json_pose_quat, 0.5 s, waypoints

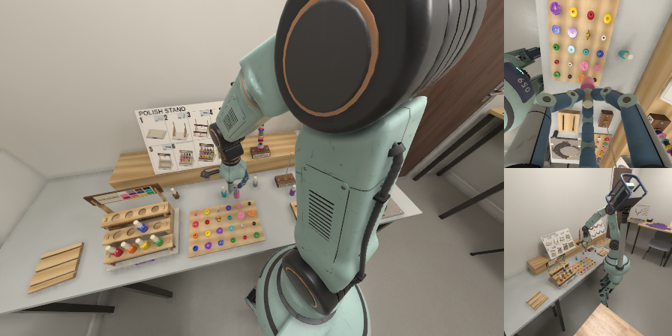R 336 -46 1034, 0 -2 -100, 61 -79 1, 12, tips 0 -14 145, 12 7 145, -12 7 145. Base. Head -43 49. Camera 27 157 1557, 48 -45 -75, -68 -73 0
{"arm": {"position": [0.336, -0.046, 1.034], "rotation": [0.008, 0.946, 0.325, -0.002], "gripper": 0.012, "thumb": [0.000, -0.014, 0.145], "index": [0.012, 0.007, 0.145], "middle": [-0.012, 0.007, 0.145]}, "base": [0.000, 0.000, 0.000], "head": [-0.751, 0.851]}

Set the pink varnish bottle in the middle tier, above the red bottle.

{"arm": {"position": [0.432, 0.135, 1.060], "rotation": [0.003, 0.933, 0.359, 0.003], "gripper": 0.000, "thumb": [0.000, -0.008, 0.143], "index": [0.003, 0.002, 0.140], "middle": [-0.003, 0.002, 0.140]}, "head": [-0.749, 0.851]}
